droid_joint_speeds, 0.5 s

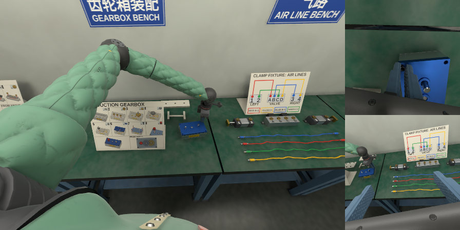R joints -14 47 68 135 -81 92 -10, 421 -583 1372, 77 40 -50, 46 -89 1, 110. L joints 89 20 -119 90 -92 60 -12, 770 -7 890, 0 1 -100, -99 -11 0, 9. Torso joints 832. Base. Head 16 47. Camera 137 17 1591, 65 19 -74, 28 -96 0

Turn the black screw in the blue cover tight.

[0.00, 0.00, 0.00, 0.00, 0.00, 0.00, 0.00, 0.00, 0.01, -0.01, -0.01, -0.01, 0.02, 0.01, -2.05, 1.00, -0.001, 0.000, 0.000, 0.000, 0.00, 0.00]
